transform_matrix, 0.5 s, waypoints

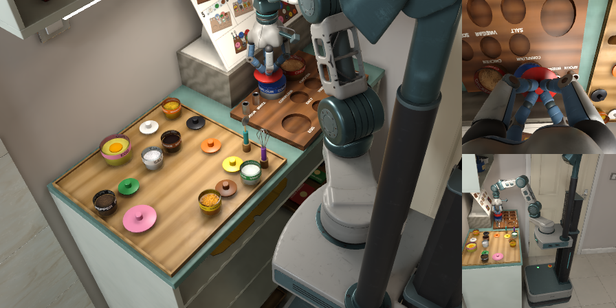R 502 -327 946, 0 1 -100, 77 63 0, 11, tips 0 -15 155, 15 0 156, 0 15 156, -15 0 156. Base. Camera -188 668 1838, 46 -53 -72, -80 -60 -7
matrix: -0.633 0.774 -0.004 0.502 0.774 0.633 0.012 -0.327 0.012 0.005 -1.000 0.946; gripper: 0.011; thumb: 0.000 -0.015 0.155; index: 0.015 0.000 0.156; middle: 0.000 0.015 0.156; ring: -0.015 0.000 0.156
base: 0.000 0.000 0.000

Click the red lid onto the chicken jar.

matrix: -0.630 0.776 -0.001 0.501 0.776 0.630 0.001 -0.447 0.001 0.001 -1.000 0.934; gripper: 0.000; thumb: 0.000 0.006 0.144; index: -0.017 0.000 0.134; middle: 0.000 -0.017 0.133; ring: 0.016 0.000 0.134
